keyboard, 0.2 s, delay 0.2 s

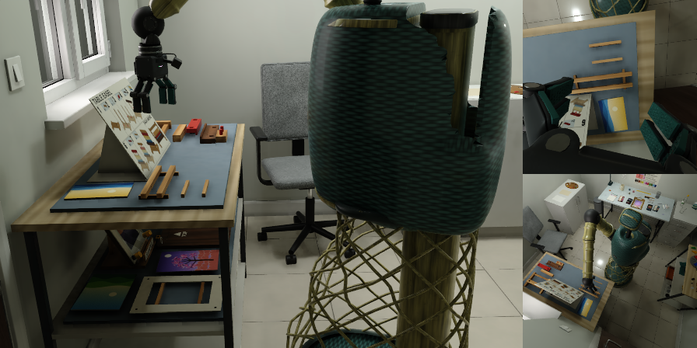R -305 304 1471, 0 100 0, -40 0 -92, 112. Base. Camera 1347, -1 33 95, 100 2 0

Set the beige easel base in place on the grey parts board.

> a7 f2 w35 i1 q6 x6
